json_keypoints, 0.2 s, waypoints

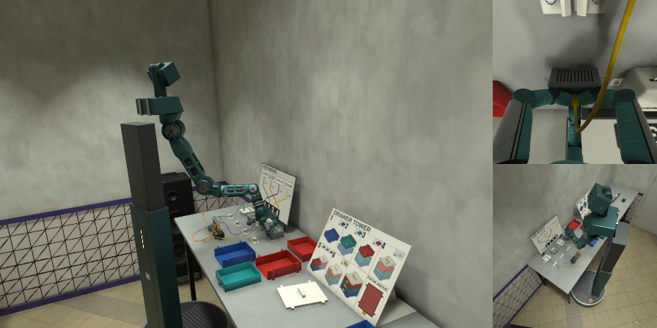R 407 -363 43, 43 -15 -89, 71 67 23, 4, tips 0 -13 135, 12 7 135, -4 2 131. Base. Camera -809 -1590 825, 64 74 -23, 75 -66 -6
{"arm": {"points": [355.8, -345.4, 150.0, 398.8, -371.3, 40.4, 415.6, -355.6, 45.8], "thumb": [0.0, -12.6, 135.0], "index": [11.6, 6.7, 135.1], "middle": [-3.8, 2.2, 130.8]}, "base": [0.0, 0.0, 0.000]}

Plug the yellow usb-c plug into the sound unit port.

{"arm": {"points": [356.8, -345.9, 138.6, 400.1, -370.1, 28.8, 414.3, -356.8, 33.3], "thumb": [0.0, -3.6, 129.9], "index": [-3.3, -3.2, 124.0], "middle": [2.1, -1.8, 125.7]}, "base": [0.3, 0.0, 0.000]}
